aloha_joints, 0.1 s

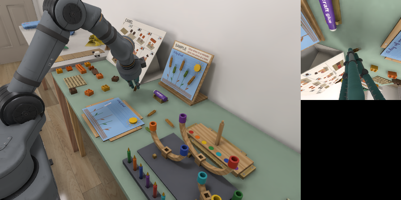R joints -60 50 33 104 48 28 -1, 617 322 783, 39 41 -83, -57 -60 -56, 16. Torso joints 573. Base. Camera 179 -456 1276, 47 69 -55, 83 -56 1
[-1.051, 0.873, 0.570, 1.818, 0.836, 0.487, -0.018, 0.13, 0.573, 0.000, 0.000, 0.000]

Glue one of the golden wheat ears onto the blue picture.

[-0.980, 0.858, 0.532, 1.826, 0.737, 0.700, -0.268, 0.11, 0.573, 0.000, 0.000, 0.000]
